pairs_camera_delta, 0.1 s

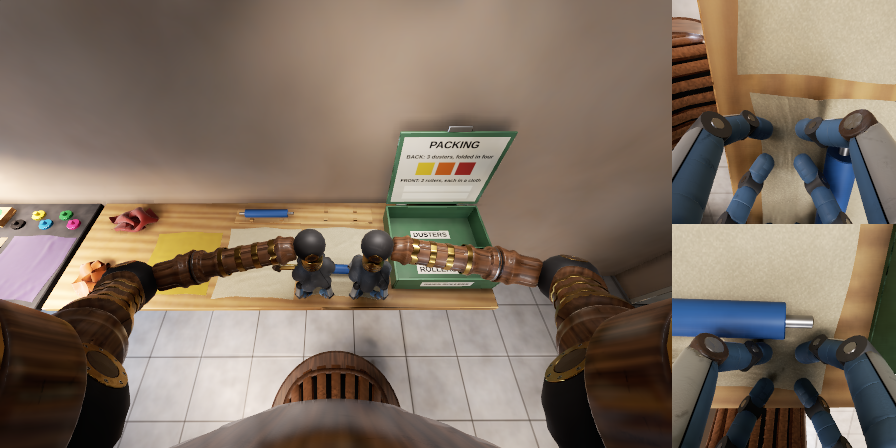R 103 212 886, 0 56 83, 70 59 -40, 42, tips 0 -31 178, 30 0 178, 0 30 178, -30 0 178. L -68 211 888, 0 56 83, -70 -59 40, 40, tips 0 30 178, 30 0 178, 0 -29 178, -30 0 178. Base. Head 0 56. Camera 873, 0 -56 -83

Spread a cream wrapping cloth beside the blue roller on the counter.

R: position x=+0 y=-2 z=+1 grip=-6 thumb thumb_x=+0 thumb_y=+4 thumb_z=-1 index index_x=-5 index_y=+0 index_z=-2 middle middle_x=+0 middle_y=-4 middle_z=-2 ring ring_x=+4 ring_y=+0 ring_z=-2 | L: position x=-1 y=-1 z=+2 grip=-30 thumb thumb_x=+0 thumb_y=-15 thumb_z=-7 index index_x=-23 index_y=+0 index_z=-11 middle middle_x=+0 middle_y=+21 middle_z=-11 ring ring_x=+22 ring_y=+0 ring_z=-11 | base forward=+0 left=+0 turn_left=+0.0
